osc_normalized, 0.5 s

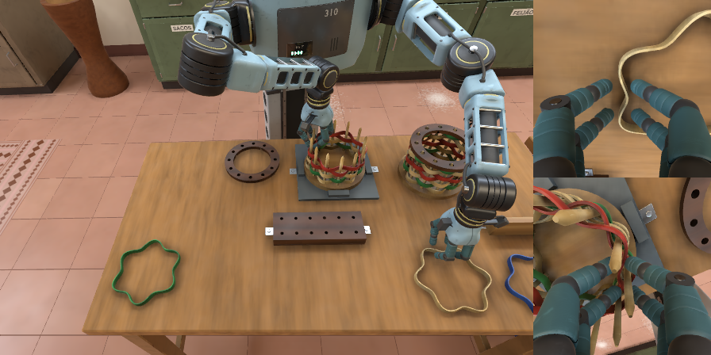R 245 -19 101, 0 1 -100, -65 -76 0, 5, tips 19 -10 130, 19 11 131, -19 12 131, -19 -9 131. L 613 200 24, 0 0 -100, 98 -20 0, 18, tips 18 16 131, 19 -18 131, -19 -17 131, -19 18 131. Base. Camera 894 -263 742, -64 9 -76, 20 98 -5

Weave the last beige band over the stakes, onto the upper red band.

[0.001, -0.016, 0.308, -0.011, 0.006, 0.000, 0.42, 0.000, -0.075, 0.001, 0.000, 0.074, 0.000, 0.000, 0.059, 0.001, 0.000, -0.080, 0.000, -0.001, 0.001, -0.019, 0.000, 0.000, 0.000, 0.96, 0.000, -0.047, 0.000, 0.000, 0.033, 0.000, 0.000, 0.043, 0.000, 0.000, -0.034, 0.000, 0.000, 0.000, 0.000]
